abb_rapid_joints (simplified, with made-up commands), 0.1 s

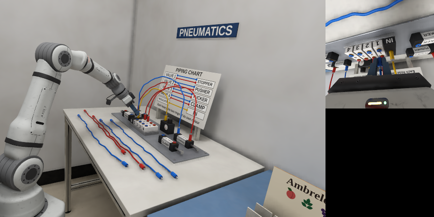R joints -1 16 97 -41 44 69, 668 -86 921, 48 -44 -76, 69 73 1, 13. Torso joints 253. Base. Camera -343 -658 1240, 90 37 -24, 40 -91 11
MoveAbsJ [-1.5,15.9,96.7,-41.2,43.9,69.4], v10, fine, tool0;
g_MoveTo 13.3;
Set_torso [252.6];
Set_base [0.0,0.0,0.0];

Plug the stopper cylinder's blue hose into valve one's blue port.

MoveAbsJ [-1.3,16.0,97.0,-41.5,43.4,69.8], v20, fine, tool0;
g_MoveTo 0.0;
Set_base [-0.2,0.0,0.0];
